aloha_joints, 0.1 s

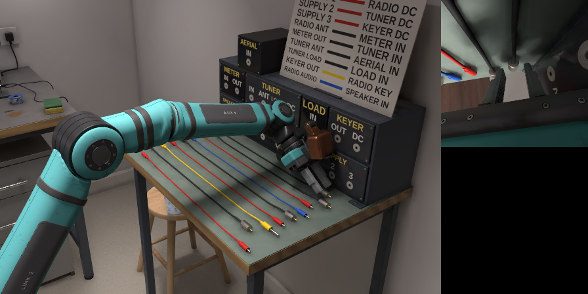R joints 6 32 72 -50 75 96, 964 -256 28, 2 -75 -67, 100 3 0, 32. Camera 15 -841 688, 62 64 -45, 72 -70 -1
[0.099, 0.560, 1.249, -0.872, 1.312, 1.675, 0.29]

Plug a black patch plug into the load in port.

[0.102, 0.565, 1.262, -0.876, 1.298, 1.687, 0.29]
